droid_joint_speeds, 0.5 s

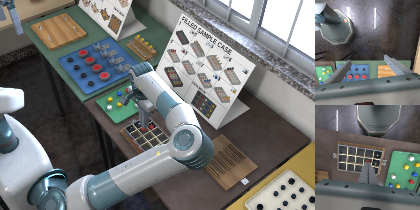R joints 125 34 -105 115 -62 84 -97, 496 -134 63, 1 0 -100, 14 99 0, 2. L joints 14 136 6 98 138 -102 10, 352 505 276, 0 0 -100, 0 100 0, 128. Torso joints 378. Base. Camera -54 -776 1093, 47 49 -74, 71 -70 -1

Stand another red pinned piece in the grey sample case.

[-0.05, 0.00, -0.01, 0.04, -0.06, -0.04, 0.03, 1.00, 0.00, 0.00, 0.00, 0.00, 0.00, 0.00, 0.00, 0.00, 0.000, 0.000, 0.000, 0.000]
